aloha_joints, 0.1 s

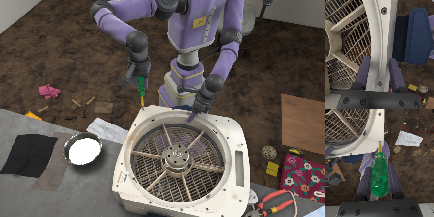R joints 60 99 -50 113 -84 94 57, 258 -368 1002, -1 -1 -100, -65 -76 1, 27. L joints 61 -23 -68 35 62 -63 94, 358 -203 827, -3 -44 -90, -70 65 -29, 34. Torso joints 362. Camera 843 -578 1636, -55 28 -78, 45 89 0
[1.064, -0.406, -1.188, 0.611, 1.082, -1.100, 1.634, 0.49, 1.043, 1.723, -0.865, 1.977, -1.459, 1.633, 0.995, 0.40, 0.362]

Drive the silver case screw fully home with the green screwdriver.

[1.061, -0.397, -1.190, 0.631, 1.076, -1.092, 1.643, 0.02, 1.014, 1.726, -0.856, 1.980, -1.463, 1.610, 1.519, 0.00, 0.362]
